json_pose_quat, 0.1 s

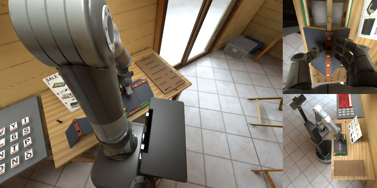R 142 -352 168, 6 -6 -100, 67 -74 8, 40, tips 0 -34 176, 30 29 178, 0 29 178, -30 29 178. Base. Head -80 57. Camera -48 87 811, 9 -54 -83, -99 -17 0
{"arm": {"position": [0.142, -0.352, 0.168], "rotation": [0.038, 0.932, 0.361, 0.019], "gripper": 0.040, "thumb": [0.000, -0.034, 0.176], "index": [0.030, 0.029, 0.178], "middle": [0.000, 0.029, 0.178], "ring": [-0.030, 0.029, 0.178]}, "base": [0.000, 0.000, 0.000], "head": [-1.401, 0.987]}

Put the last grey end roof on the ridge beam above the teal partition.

{"arm": {"position": [0.166, -0.342, 0.186], "rotation": [0.035, 0.952, 0.303, 0.018], "gripper": 0.043, "index": [0.030, 0.032, 0.178], "middle": [0.000, 0.032, 0.178], "ring": [-0.030, 0.032, 0.178]}}
